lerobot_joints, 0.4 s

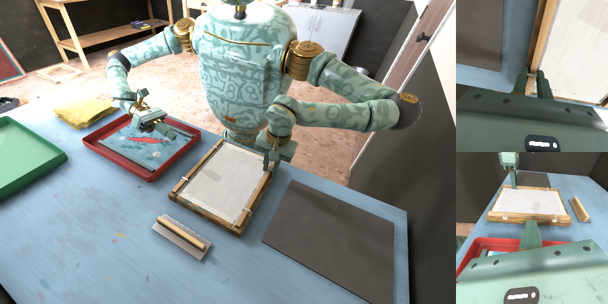R joints 75 51 -76 111 139 -41 109, 477 -39 901, 0 94 -34, 95 10 28, 0. L joints 91 71 -84 135 116 -107 100, 385 279 844, 0 0 -100, 2 -100 0, 20. Torso joints 214. Base. Camera 861 386 1349, -64 -35 -68, -51 86 3
{"right_j1.pos": 75.3, "right_j2.pos": 50.7, "right_j3.pos": -76.4, "right_j4.pos": 110.9, "right_j5.pos": 138.7, "right_j6.pos": -41.2, "right_j7.pos": 109.3, "right_grip.pos": 0, "left_j1.pos": 90.9, "left_j2.pos": 70.5, "left_j3.pos": -84.3, "left_j4.pos": 135.4, "left_j5.pos": 116.2, "left_j6.pos": -107.3, "left_j7.pos": 100.0, "left_grip.pos": 18, "t1.pos": 213.7, "forward.pos": 0.0, "left.pos": 0.0, "turn_left.pos": 0.0}

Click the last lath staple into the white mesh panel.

{"right_j1.pos": 75.5, "right_j2.pos": 50.6, "right_j3.pos": -76.4, "right_j4.pos": 110.8, "right_j5.pos": 138.7, "right_j6.pos": -41.3, "right_j7.pos": 109.5, "right_grip.pos": 0, "left_j1.pos": 89.5, "left_j2.pos": 70.5, "left_j3.pos": -84.7, "left_j4.pos": 135.0, "left_j5.pos": 114.3, "left_j6.pos": -106.1, "left_j7.pos": 99.1, "left_grip.pos": 0, "t1.pos": 213.1, "forward.pos": -0.1, "left.pos": 0.0, "turn_left.pos": 0.0}
